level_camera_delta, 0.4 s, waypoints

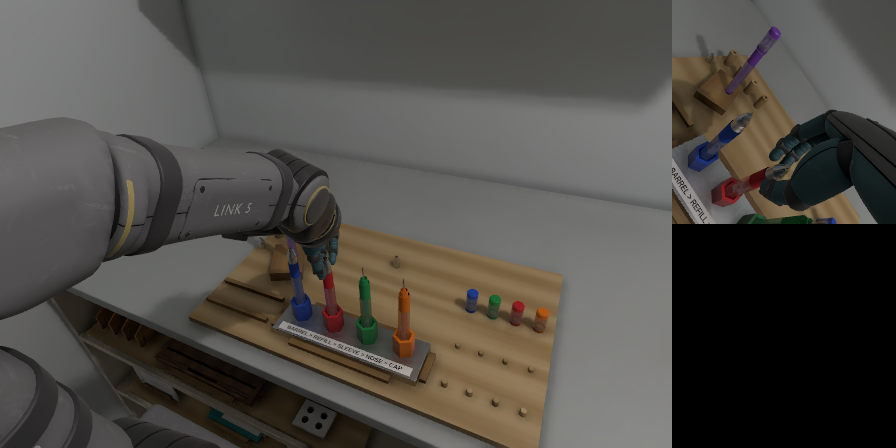R -52 398 448, -1 100 -1, 24 1 97, 18, tips 13 24 104, 20 55 106, 6 55 105. Base. Camera 1354, -5 59 81, 100 9 0

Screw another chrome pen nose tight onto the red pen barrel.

R502500501501402499500t500500500i500501500m500501500 B500500500
